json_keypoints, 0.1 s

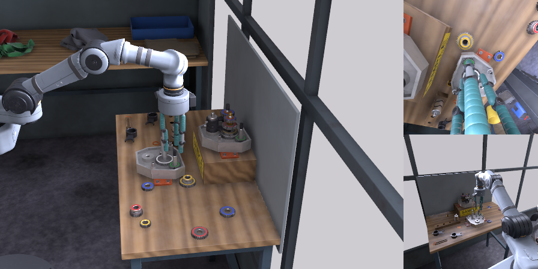R 688 -140 123, 1 0 -100, -34 -94 0, 42. Base. Camera 519 -1633 1020, 15 86 -49, 99 -16 2
{"arm": {"points": [686.6, -139.8, 243.1, 698.5, -110.8, 123.2, 677.2, -169.3, 123.1]}, "base": [0.0, 0.0, 0.000]}

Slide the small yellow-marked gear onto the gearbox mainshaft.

{"arm": {"points": [674.2, -168.8, 253.9, 685.0, -139.7, 133.9, 663.7, -198.3, 134.0]}, "base": [0.0, 0.1, 0.000]}
